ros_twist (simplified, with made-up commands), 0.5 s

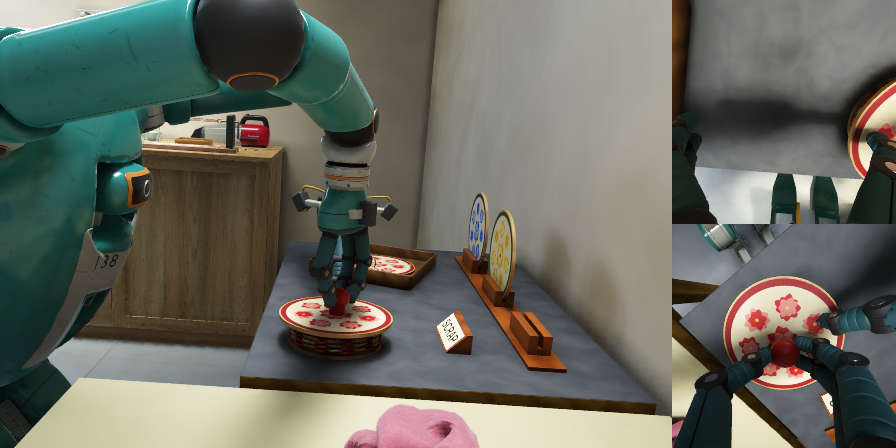R 466 -45 71, 0 1 -100, 49 87 1, 21, tips 0 -20 144, 12 19 146, -12 18 146. L 463 108 47, 0 6 -100, 1 -100 -6, 126, tips 0 94 132, 12 -93 134, -12 -94 134. Base. Camera 486 -883 338, -3 98 -20, 100 5 6

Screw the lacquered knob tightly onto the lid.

right_twist: {linear: {x: -0.002, y: 0.003, z: 0.001}, angular: {x: -0.01, y: 0.03, z: -2.09}}
right_gripper: {position: 0.006}
right_thumb: {thumb_x: 0.000, thumb_y: 0.000, thumb_z: 0.000}
right_index: {index_x: 0.000, index_y: 0.000, index_z: 0.000}
right_middle: {middle_x: 0.000, middle_y: 0.000, middle_z: 0.000}
left_twist: {linear: {x: 0.000, y: 0.000, z: 0.000}, angular: {x: 0.00, y: 0.00, z: 0.00}}
left_gripper: {position: 0.126}
left_thumb: {thumb_x: 0.000, thumb_y: 0.000, thumb_z: 0.000}
left_index: {index_x: 0.000, index_y: 0.000, index_z: 0.000}
left_middle: {middle_x: 0.000, middle_y: 0.000, middle_z: 0.000}
cmd_vel: {linear: {x: 0.000, y: 0.000}, angular: {z: 0.000}}
